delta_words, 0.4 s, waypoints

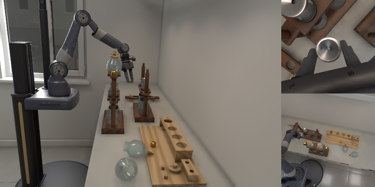R -60 341 1533, 26 96 -14, -46 0 -89, 51. Base. Camera 1399, 2 28 96, 100 -5 0

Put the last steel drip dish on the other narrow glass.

R right 67 up 48 near 100 tipnear 1 ccw 2 tipright 2 close 8 B500500500
